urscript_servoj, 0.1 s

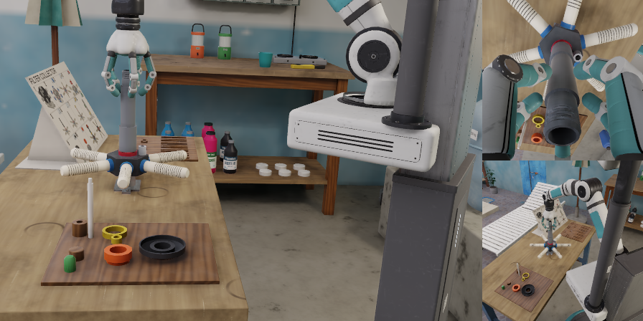R joints -11 33 86 0 62 -167, 649 110 249, -1 -1 -100, -100 4 0, 50, tips 0 -33 146, 32 -10 147, 19 26 146, -20 27 147, -32 -10 147. Torso joints 667. Base. Camera -267 1235 482, 44 -85 -27, -88 -47 6
servoj([-0.1853, 0.5774, 1.4942, -0.0059, 1.0743, -2.9181])
rq_move(175)
set_thumb([0.000, -0.033, 0.146])
set_index([0.032, -0.010, 0.147])
set_middle([0.019, 0.026, 0.146])
set_ring([-0.020, 0.027, 0.147])
set_little([-0.032, -0.010, 0.147])
set_torso([0.667])
set_base([0.000, 0.000, 0.0000])

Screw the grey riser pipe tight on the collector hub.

servoj([-0.1853, 0.5772, 1.4945, -0.0058, 1.0738, -2.9146])
rq_move(174)
set_thumb([0.000, -0.033, 0.147])
set_index([0.031, -0.010, 0.147])
set_little([-0.031, -0.010, 0.147])
